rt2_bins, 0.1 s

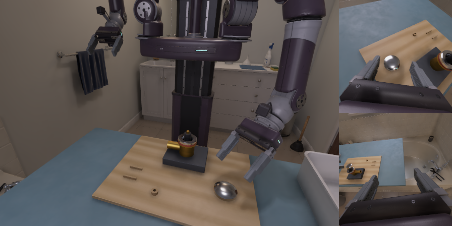R 255 -308 1165, 81 10 -58, 14 -99 2, 94. L 493 225 933, 55 -49 -68, -67 -74 0, 80. Base. Camera 882 170 1240, -87 -27 -42, -30 95 1

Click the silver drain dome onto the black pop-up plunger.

0 128 128 128 128 128 128 0 130 129 124 127 127 130 39 128 128 128
